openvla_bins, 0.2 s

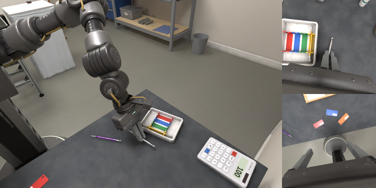R -417 109 373, 5 75 66, -74 47 -48, 110. L -1 147 570, 36 84 40, -62 54 -57, 4. Camera 518, -5 -75 -66

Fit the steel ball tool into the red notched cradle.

128 128 128 128 128 128 255 144 102 127 128 122 123 1
